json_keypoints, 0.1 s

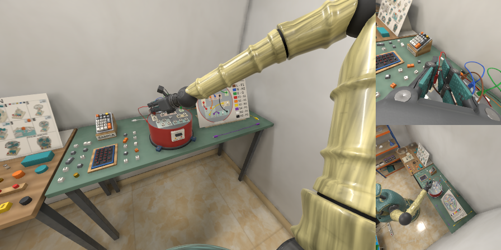R 761 -40 207, 69 60 -41, 66 -75 0, 10. Base. Head -18 34. Camera 135 -28 496, 79 -26 -56, -31 -95 0
{"arm": {"points": [678.4, -111.6, 256.3, 750.8, -28.4, 206.6, 770.7, -51.4, 206.5]}, "base": [0.0, 0.0, 0.000], "head": [-0.313, 0.593]}

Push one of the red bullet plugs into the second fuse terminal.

{"arm": {"points": [678.7, -111.8, 256.5, 751.5, -29.2, 206.6, 770.5, -51.0, 206.5]}}
